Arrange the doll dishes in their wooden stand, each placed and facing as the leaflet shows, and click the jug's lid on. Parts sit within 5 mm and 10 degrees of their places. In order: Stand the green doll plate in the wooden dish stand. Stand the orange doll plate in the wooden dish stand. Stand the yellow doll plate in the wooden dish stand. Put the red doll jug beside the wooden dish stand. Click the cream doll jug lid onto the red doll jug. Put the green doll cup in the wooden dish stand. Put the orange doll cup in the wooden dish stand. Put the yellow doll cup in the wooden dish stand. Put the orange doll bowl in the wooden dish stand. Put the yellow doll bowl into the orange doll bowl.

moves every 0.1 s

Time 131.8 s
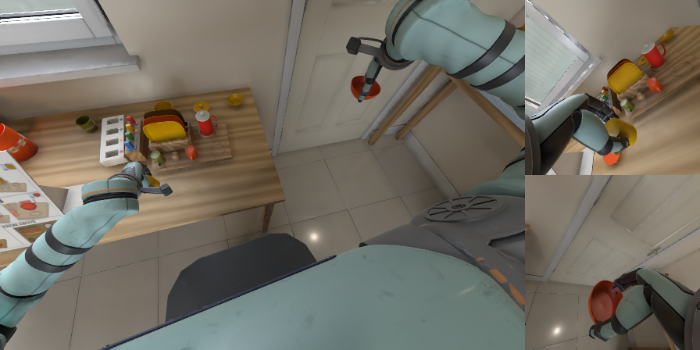C563 R567576350500600500545500589063t512501605i518577605m504576606e619545292 L426620305493599512546514412029t513482605i518441605m504440605e388598226

L498499499
hold
hold
hold
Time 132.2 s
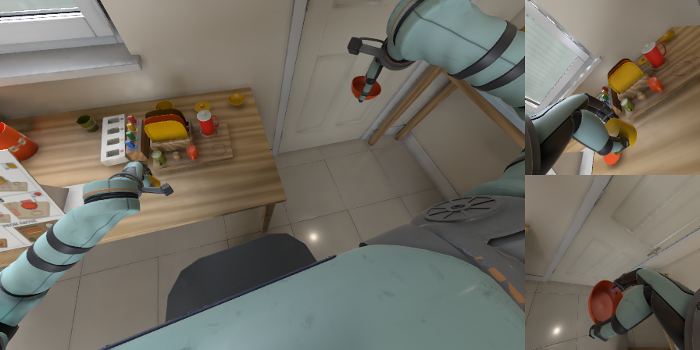C563 R568576350500600500545500589063t512501605i518577605m504576606e620545291 L427620306494599513546514412029t513482605i518441605m504440605e390598227

hold
hold
L498503510499495499500
L498508523499488499500
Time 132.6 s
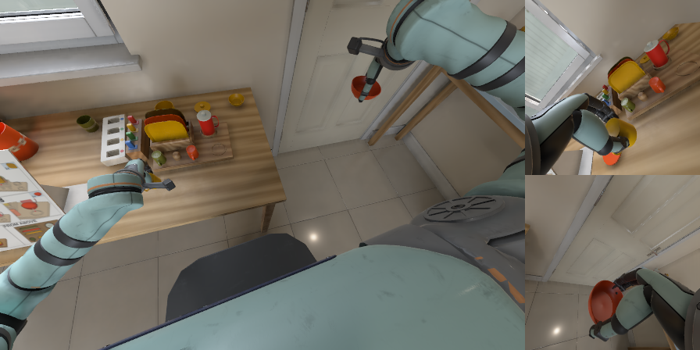C563 R568575350500600500545500589063t512501605i518577605m504576606e621545292 L426622309494599511551513415029t513482605i518441605m504440605e391599229

L499512536498482499500
L499515546497478498500e536510544
L499517551497477498500e538503549
L499517551498476498500e539496549
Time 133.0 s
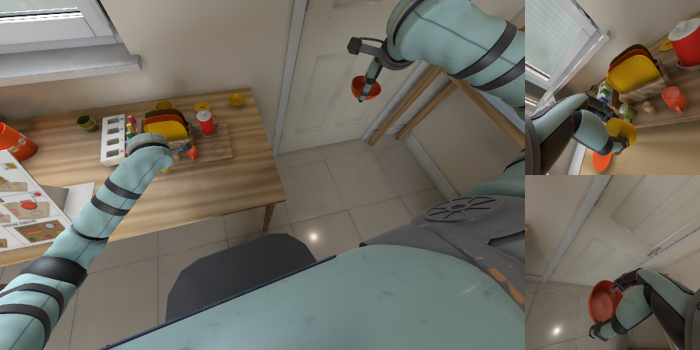C563 R567576350500600500545500589063t512501605i518577605m504576606e620545291 L426629329494600504576507436029t513482605i518441605m504440605e406603246

L499516546499477498500e536489546
Rt502507501i500496501m499496499 L499514541500480498500
L499510531500484498500
L499506521500489498500
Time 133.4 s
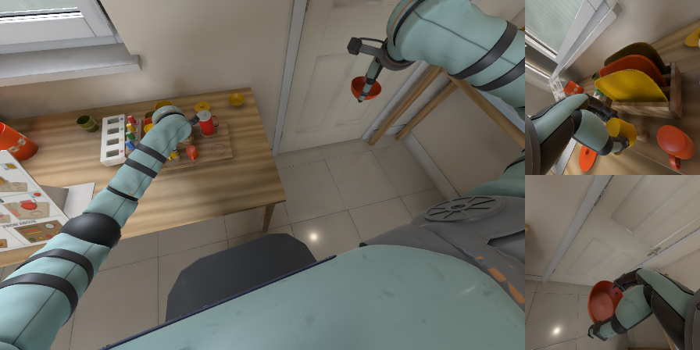C563 R567576350500600500545500589064t513500605i518578606m503576605e620545291 L426636345497600499591503459029t513482605i518441605m504440605e421597264

L498502511501494499500
Rt499508501i500496500 L499499504
hold
hold
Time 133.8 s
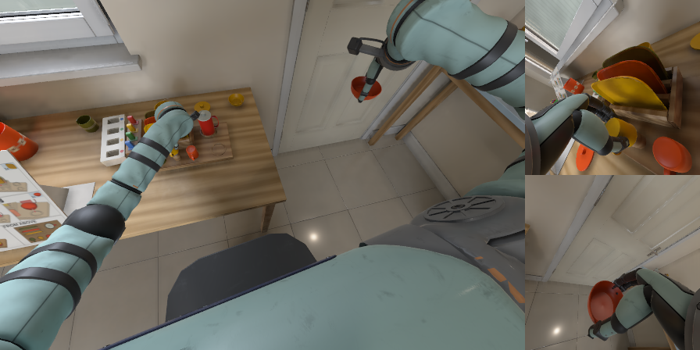C563 R567575350500600500545500589064t513500605i518577606m503576605e620545291 L425636348497600500593502462029t513482605i518441605m504440605e423595267

hold
L500505498
L501511497500499499500
L500512498
